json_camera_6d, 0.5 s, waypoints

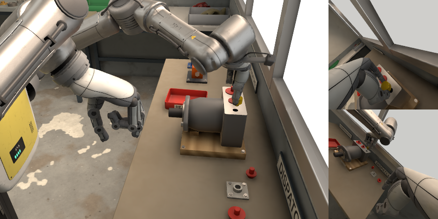R -87 44 557, 1 85 53, 99 -8 11, 27, tips 14 21 134, 17 81 135, 7 47 80, -11 43 72. L 210 -36 817, 1 85 53, -38 49 -79, 11, tips 15 -31 134, 16 -68 135, 7 -48 68, -11 -47 60. Base. Camera 595, -1 -85 -53
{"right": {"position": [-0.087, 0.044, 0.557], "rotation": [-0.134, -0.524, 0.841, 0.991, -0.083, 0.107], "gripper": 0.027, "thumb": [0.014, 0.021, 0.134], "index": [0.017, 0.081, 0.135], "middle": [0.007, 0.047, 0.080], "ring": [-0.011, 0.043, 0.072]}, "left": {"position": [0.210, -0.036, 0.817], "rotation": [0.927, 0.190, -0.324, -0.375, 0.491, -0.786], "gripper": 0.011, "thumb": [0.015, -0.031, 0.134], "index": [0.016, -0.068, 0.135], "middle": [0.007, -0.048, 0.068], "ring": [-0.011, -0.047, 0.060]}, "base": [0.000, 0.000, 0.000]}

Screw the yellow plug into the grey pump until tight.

{"right": {"position": [-0.087, 0.044, 0.557], "rotation": [-0.134, -0.524, 0.841, 0.991, -0.083, 0.107], "gripper": 0.027, "thumb": [0.013, 0.021, 0.134], "index": [0.016, 0.081, 0.135], "middle": [0.007, 0.047, 0.080], "ring": [-0.011, 0.043, 0.072]}, "left": {"position": [0.209, -0.024, 0.826], "rotation": [0.927, 0.191, -0.324, -0.375, 0.491, -0.786], "gripper": 0.000, "thumb": [0.015, -0.055, 0.126], "index": [0.020, -0.045, 0.126], "middle": [0.007, -0.048, 0.068], "ring": [-0.011, -0.047, 0.060]}, "base": [0.000, 0.000, 0.000]}
